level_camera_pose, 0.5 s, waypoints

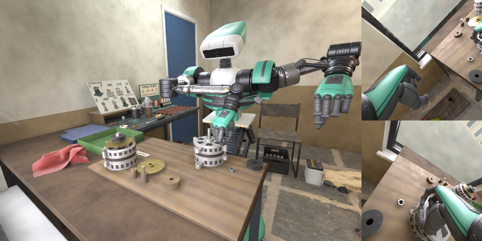R 160 271 629, 3 100 1, -77 3 -64, 3, tips 18 33 106, 22 57 107, 6 45 63, -10 43 56, -22 42 51. L 397 150 477, 1 100 0, 73 0 69, 19, tips 15 -23 124, 15 -71 125, 6 -44 74, -10 -40 66, -21 -39 60. Base. Camera 371, -1 25 97, 100 5 0
R540568407503600501423503436003t500500500i500500500m500500500r500500500l500500500 L599538369501600500573500569019t500500500i500500500m500500500r500500500l500500500 B500500500

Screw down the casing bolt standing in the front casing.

R540568407502600501423503436008t500497501i498506501m500498507r500498504l501499503 Lr500500499
